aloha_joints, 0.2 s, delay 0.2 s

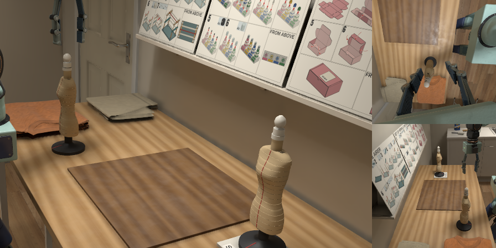R joints -49 -13 -20 115 -4 77 103, 309 135 402, 0 1 -100, -95 -31 0, 70. Torso joints 394. Base. Camera -115 -1189 634, 51 79 -33, 85 -52 7
[-0.860, -0.220, -0.348, 2.003, -0.068, 1.341, 1.789, 0.51, 0.394, 0.000, 0.000, 0.000]

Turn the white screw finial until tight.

[-0.840, -0.249, -0.359, 2.024, -0.086, 1.353, 1.765, 0.51, 0.394, 0.000, 0.000, 0.000]
